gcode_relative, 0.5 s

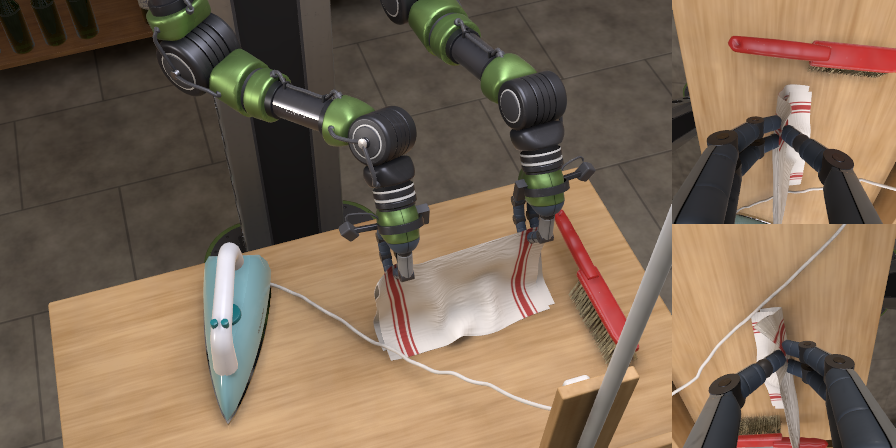R 517 63 151, 1 0 -100, -100 0 -1, 0, tips 0 -6 144, 12 6 146, -12 7 145. L 516 287 149, 0 0 -100, 100 -1 0, 0, tips 0 5 146, 12 -11 146, -12 -10 147. Camera 1277 -198 1299, -60 13 -79, 28 96 -5

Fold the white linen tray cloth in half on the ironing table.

T1 G91 G1 X-62.0 Y-0.9 Z-50.3
T2 G91 G1 X-61.8 Y0.2 Z-50.8
